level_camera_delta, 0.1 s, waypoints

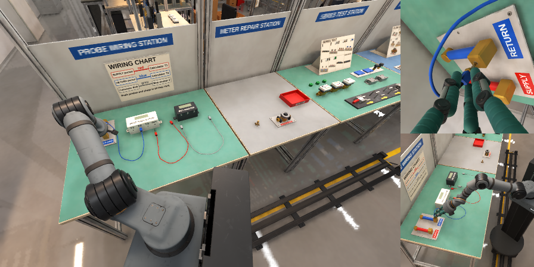R -611 754 672, -43 69 58, 41 72 -56, 18. Base. Camera 861, 0 76 64, 100 0 0

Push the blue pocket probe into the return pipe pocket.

R500501499498500500491 B500500499
